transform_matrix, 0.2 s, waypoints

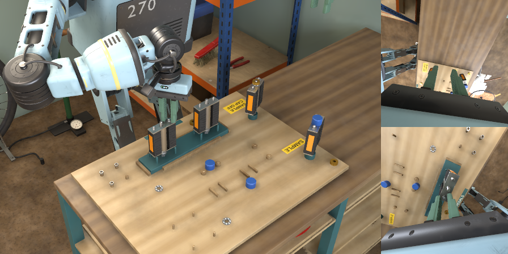R 379 -169 990, 0 0 -100, -80 -60 0, 15. L 436 298 1176, 0 0 -100, 100 1 0, 32. Base. Camera 1187 -723 1762, -61 47 -64, 61 79 0
right matrix: 0.596 -0.803 -0.005 0.379 -0.803 -0.596 0.003 -0.169 -0.006 0.002 -1.000 0.990; gripper: 0.015
left matrix: -0.015 1.000 -0.002 0.436 1.000 0.015 -0.004 0.298 -0.004 -0.002 -1.000 1.176; gripper: 0.032
base: 0.000 0.000 0.000

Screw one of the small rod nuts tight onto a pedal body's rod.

right matrix: 0.888 -0.461 0.002 0.379 -0.461 -0.888 -0.003 -0.169 0.003 0.002 -1.000 0.998
